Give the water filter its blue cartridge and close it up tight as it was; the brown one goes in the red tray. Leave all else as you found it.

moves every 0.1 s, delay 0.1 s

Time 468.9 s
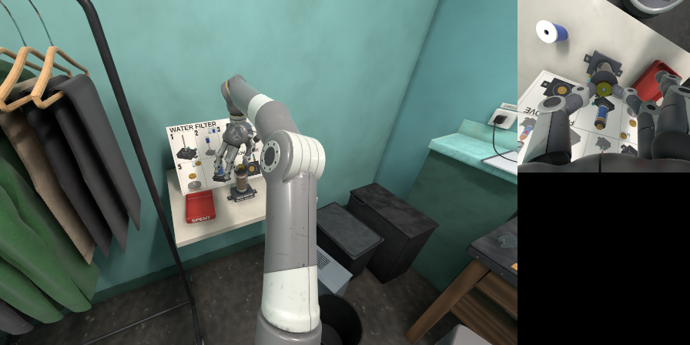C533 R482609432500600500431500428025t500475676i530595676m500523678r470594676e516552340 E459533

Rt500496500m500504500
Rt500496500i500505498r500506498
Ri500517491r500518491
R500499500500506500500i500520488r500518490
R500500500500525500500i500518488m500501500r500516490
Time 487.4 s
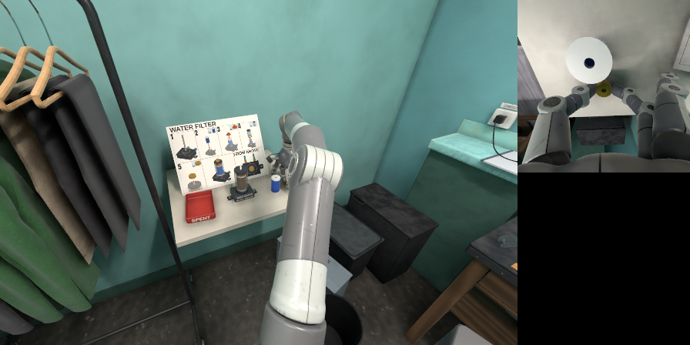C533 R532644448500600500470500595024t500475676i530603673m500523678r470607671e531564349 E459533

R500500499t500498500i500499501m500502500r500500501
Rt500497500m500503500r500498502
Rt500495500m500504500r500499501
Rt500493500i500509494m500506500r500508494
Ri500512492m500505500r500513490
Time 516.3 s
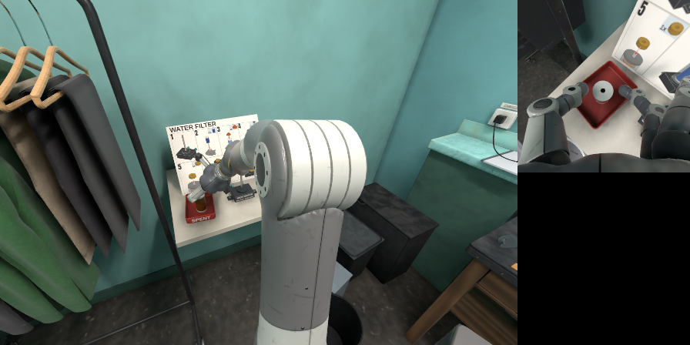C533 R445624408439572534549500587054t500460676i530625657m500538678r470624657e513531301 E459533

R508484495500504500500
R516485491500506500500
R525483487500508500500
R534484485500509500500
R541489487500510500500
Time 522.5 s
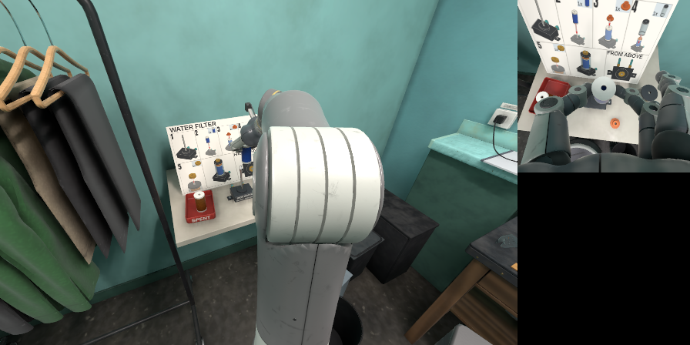C533 R487590431466571562588500548032t500471675i530595676m500526678r470600674e511529290 E459533

R493509499500499500500
R497510499500499500500
R500506500
R501502500
hold
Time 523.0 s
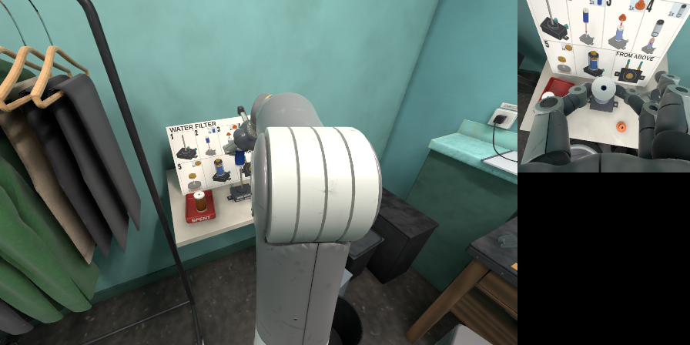C533 R482593430464571561586500550032t500471675i530595677m500526678r470600675e511529290 E459533

hold
hold
R500501501
R500503501
R501504501
R501505501
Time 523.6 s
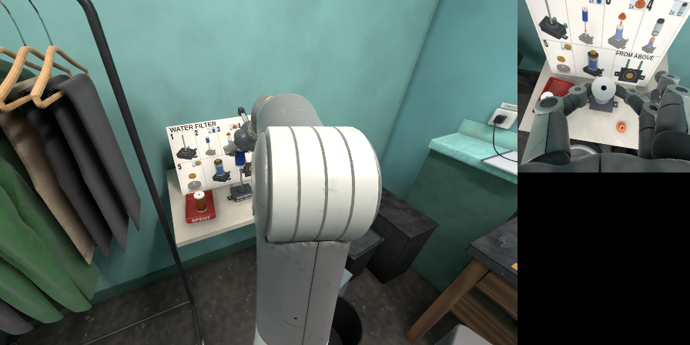C533 R483594431464571561586500550032t500471675i530595677m500526678r470600675e511529291 E459533

R500505500
R500505500
R500505500
R500505500
R500503500
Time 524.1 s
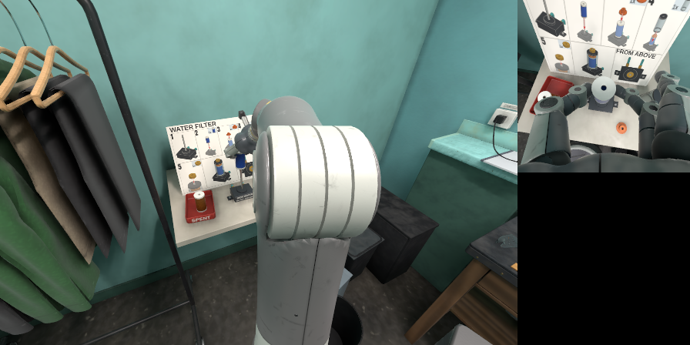C533 R483597431464571561586500550032t500471675i530595677m500526678r470600675e511529292 E459533

hold
hold
R500500500
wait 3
R500507500
R500515500
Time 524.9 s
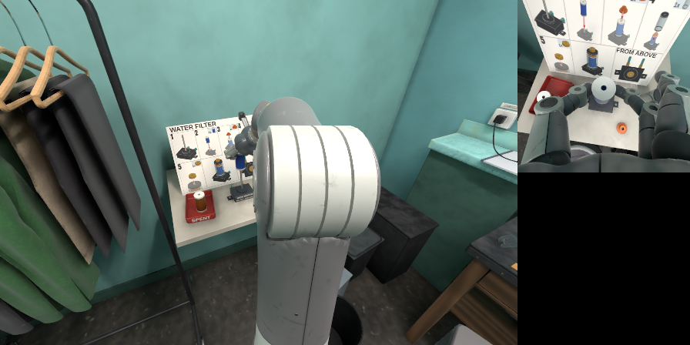C533 R483598431464571561586500550032t500471675i530595677m500526678r470600675e511529292 E459533

R500524500
R500529500
R500531499
R500531500
R500529500
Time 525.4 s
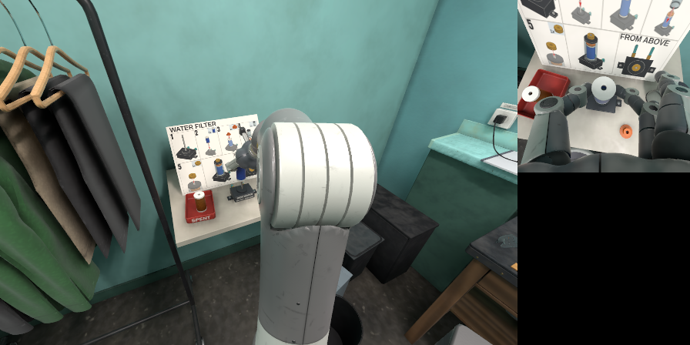C533 R483613431464571561586500551032t500471675i530595677m500526678r470600675e513530295 E459533

R500526500e508502510
R500519500
R501513500t500507498m500490497r500499500
R500507500t500502499m500497499
Rt500499500m500501500r500501500
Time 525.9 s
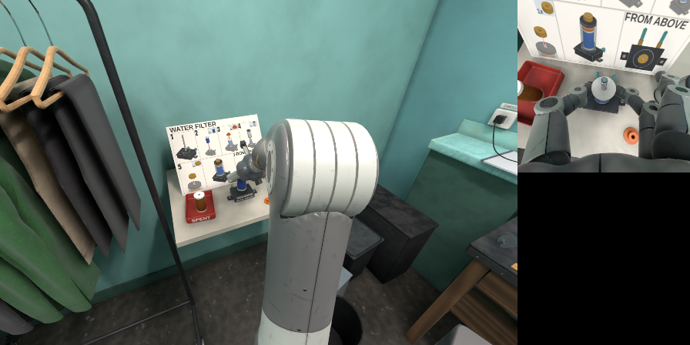C533 R483624431464571561586500550032t500471675i530595677m500526678r470599675e516531300 E459533

R500501500t500498500m500502500r500501500
Rt500497500m500503500
Rt500496500m500504500
Rt500491500i500515492m500509500r500512493
Ri500519490r500514491
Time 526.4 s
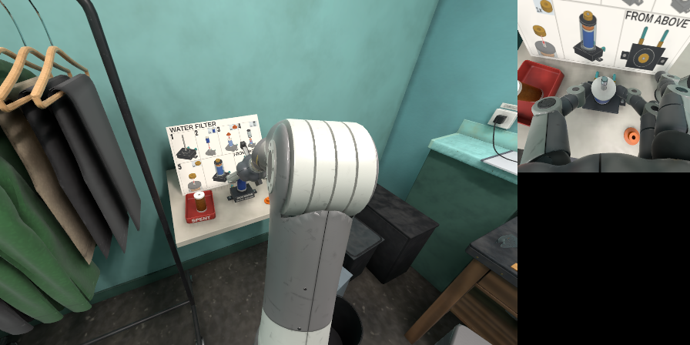C533 R483625431464571561586500550040t500467675i530595676m500530678r470600675e516531301 E459533

Ri500517490m500506500r500512492
Ri500513490r500513490
Ri500510492r500515488
Ri500510492r500513490
Rr500505496
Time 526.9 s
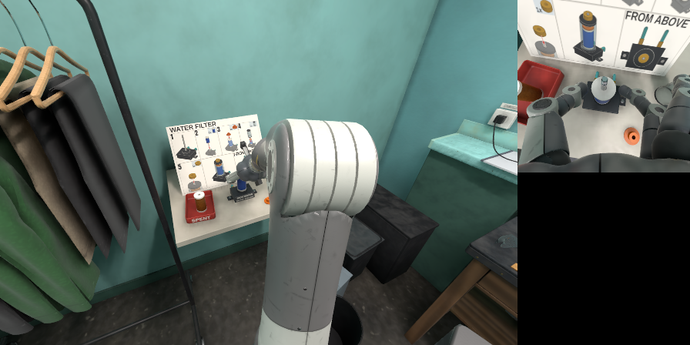C533 R483624431464571561586500550054t500460675i530619661m500537678r470620661e516531301 E459533

Ri500503497r500503497
Ri500501499
R500498500i500501499
R500491500i500504496
R500484499t500504500i500503497m500496500
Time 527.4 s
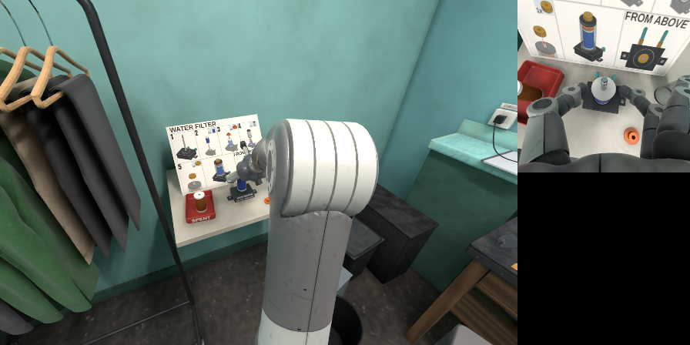C533 R483624431464571561586500550054t500460675i530622659m500538678r470625657e516531300 E459533

R500481499499501499500t500510500i500502498
R500482499497501499500m500496500
R500486497496501499500t500504500m500496500
R502492494496502499500t500503500m500496500
R504498488493503497500m500496500
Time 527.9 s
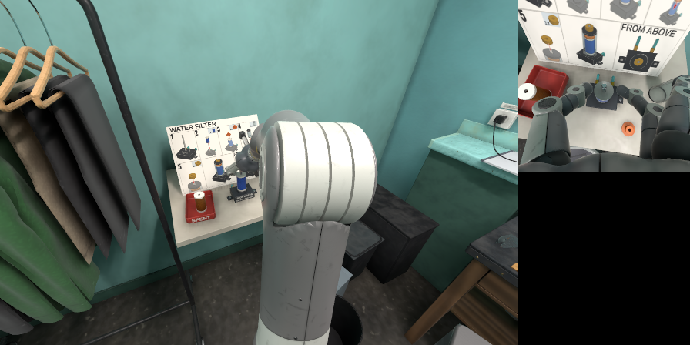C533 R483615430466574558587501549041t500468675i530622660m500532678r470625657e513530297 E459533

R508502484490505496500t500501500m500499500
R514507483487506495500t500504500i500501499m500494499r500497503
R518512484485506495500t500501500i500503497m500499500r500500501
R520517489485507494500t500504499i500501499m500493498r500497503
R521518495485507494500t500499501i500505496m500501501r500501499
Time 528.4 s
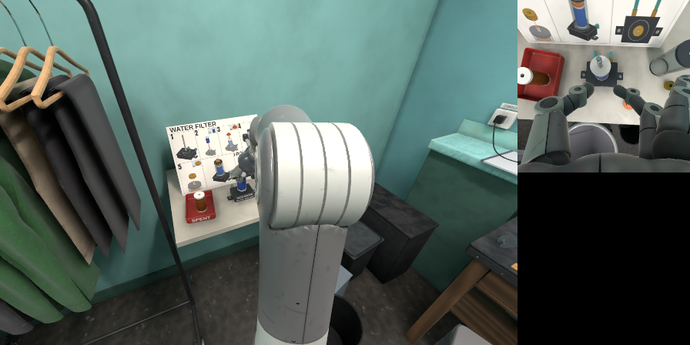C533 R490619421478587543592504539034t500471675i530621660m500528677r470624657e512530296 E459533

R522519499484506494500m500501501r500501499
R523520502484506494500i500504496
R522520505485507494500t500499500i500501499r500502498
R521519506486507495500
R519517505487506495500
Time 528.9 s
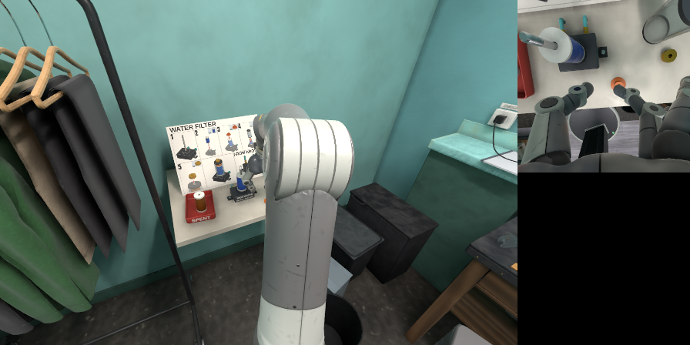C533 R503629421492598519597503525035t500470676i530625657m500528678r470623658e515534311 E459533

R515514504489504496500
R510510503493503497500
R507507501495502498500
R505506500496502498500
R505506500496502498500
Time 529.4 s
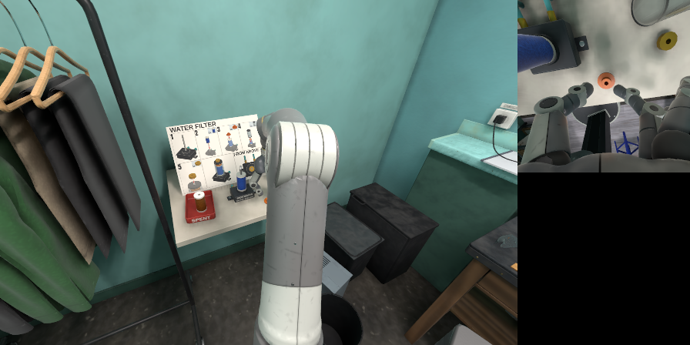C533 R510636422498600503598501518035t500469676i530625657m500528678r470623659e516541324 E459533

R504504500
hold
hold
hold
hold
R500506500
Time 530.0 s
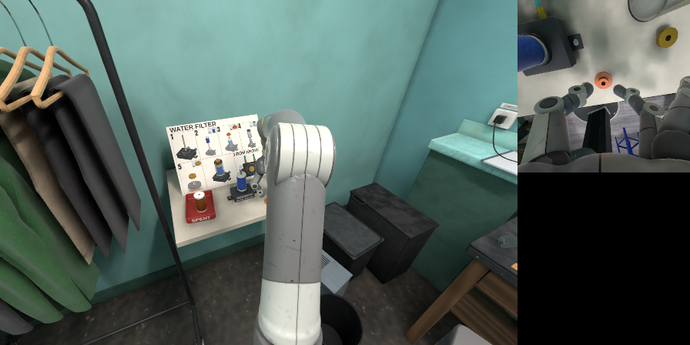C533 R511637422500600500599500517035t500469676i530625657m500528678r470623659e516542326 E459533

R499513500t500504500m500496500r500502498
R499516500t500510500m500495500
R500514500t500505500m500495500
R500508500t500505500m500495500
Rt500504500m500495500
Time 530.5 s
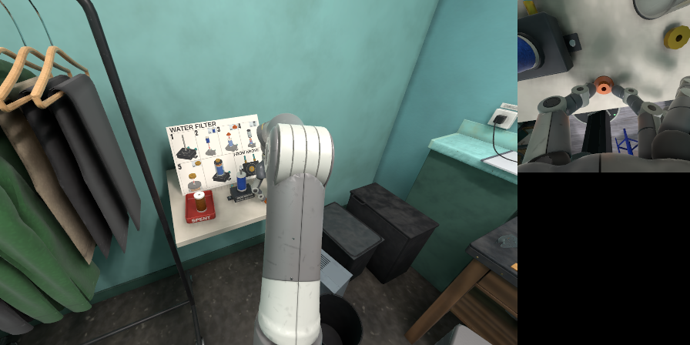C533 R511643422500600500599500517025t500476676i530625657m500524678r470622659e516543328 E459533

Rt500502499m500498499
Rt500505499i500496503m500494498r500501499
Rt500506498i500493506m500492497r500496504
Ri500493506r500492506
R500499499i500492506r500491507
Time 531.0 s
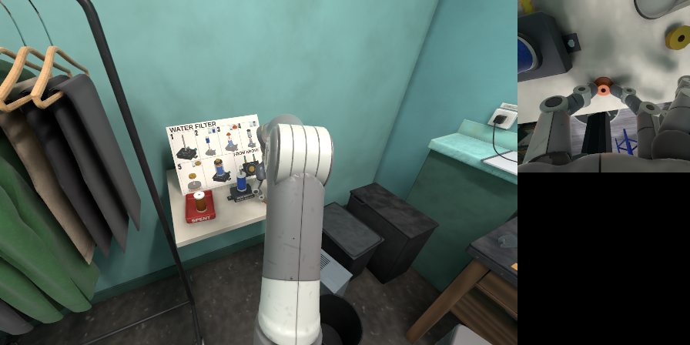C533 R511644422500600500599500517020t500478676i530621660m500521678r470620661e516543328 E459533

R500491500500499500500i500492506r500492506
R499481500500498500500i500492506r500492505
R496470501500495500500t500505498i500492505m500492497r500494504e502497494
R492461503500493500500i500492505r500495503
R487455505500492500500i500492505r500494503
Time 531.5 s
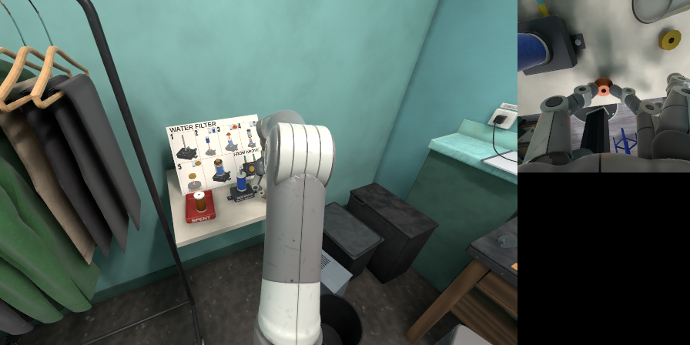C533 R510636422500600500598500521018t500479675i530610669m500520678r470607670e516542326 E459533

R480454507500491500500i500492504
R476457509499491500500r500495502
R473460510499491500500r500495502
R469464511500490500500i500496502r500494503
R466468511500491500500
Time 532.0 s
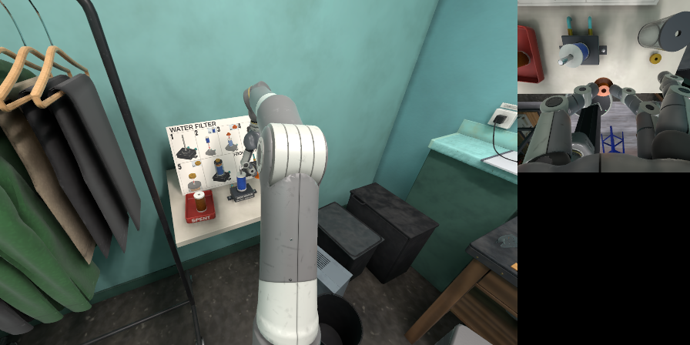C533 R499611426500600500593500537017t500479675i530599675m500520678r470600674e512543328 E459533

R468476511499492500500
R473486510499494500500
R481497508500496500500
R488504505500497500500
R494509502
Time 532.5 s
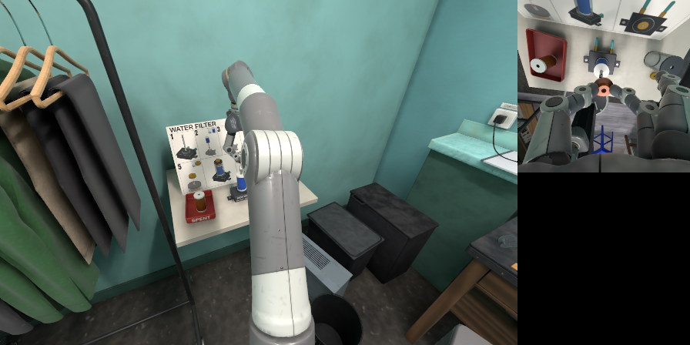C533 R484600431500600500587500549017t500479675i530595676m500520678r470595676e505549337 E459533

R497511500500499501500
R499507500
hold
hold
hold
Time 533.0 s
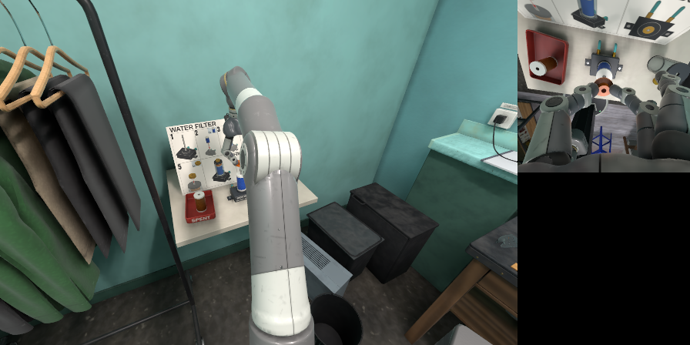C533 R482604432499600500586501550017t500479675i530595676m500520678r470595676e505549337 E459533

hold
R500501500501500499500
R500501501503500498500
R499501500503500498500
R500503500
R500505501501500499500
R500505500
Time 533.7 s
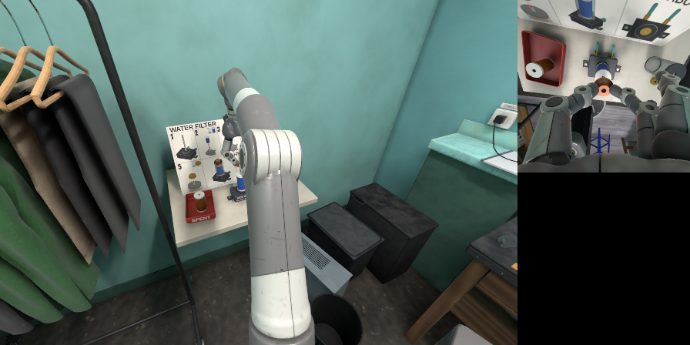C533 R482605432502600503586497551017t500479675i530595676m500520678r470595676e505548335 E459533

R500504499t500504499i500499500r500499500
R500504500m500493498
R500504500
hold
Rt500505499
